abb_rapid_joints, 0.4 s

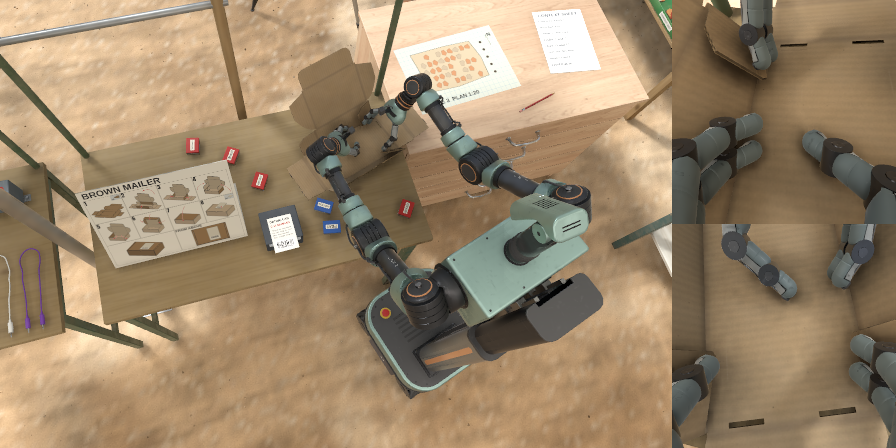R joints 49 -5 53 30 -98 13, 644 -68 35, 1 54 -84, 100 -6 -3, 100, tips 0 -59 146, 12 58 147, -12 59 147. L joints 44 -7 52 39 -80 4, 675 12 22, 21 -70 -68, -98 -10 -19, 30, tips 0 23 144, 12 -24 146, -12 -24 146. Torso joints 695. Base. Camera 40 595 1601, 24 -22 -95, -54 -84 6
T_ROB_R: MoveAbsJ [48.9,-4.7,52.7,29.6,-97.9,12.7], vmax, fine, tool0;
T_ROB_R: g_MoveTo 99.8;
T_ROB_R: Set_thumb [0.0,-58.8,146.4];
T_ROB_R: Set_index [11.5,57.7,147.2];
T_ROB_R: Set_middle [-11.5,58.5,147.1];
T_ROB_L: MoveAbsJ [44.2,-6.6,51.7,39.3,-79.6,3.6], vmax, fine, tool0;
T_ROB_L: g_MoveTo 29.7;
T_ROB_L: Set_thumb [0.0,22.7,144.3];
T_ROB_L: Set_index [11.5,-23.8,146.4];
T_ROB_L: Set_middle [-11.5,-24.3,146.5];
Set_torso [694.6];
Set_base [0.0,0.0,0.0];

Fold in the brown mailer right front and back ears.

T_ROB_R: MoveAbsJ [49.8,-4.0,51.1,30.2,-97.6,12.1], vmax, fine, tool0;
T_ROB_R: g_MoveTo 102.0;
T_ROB_R: Set_thumb [0.0,-59.8,145.4];
T_ROB_R: Set_index [11.5,59.8,147.2];
T_ROB_R: Set_middle [-11.5,58.9,147.0];
T_ROB_L: MoveAbsJ [43.3,-6.8,49.0,37.7,-77.1,1.5], vmax, fine, tool0;
T_ROB_L: g_MoveTo 52.6;
T_ROB_L: Set_thumb [0.0,45.3,148.5];
T_ROB_L: Set_index [11.5,-24.2,146.5];
T_ROB_L: Set_middle [-11.5,-24.2,146.5];
Set_torso [693.0];
Set_base [0.0,0.2,0.0];
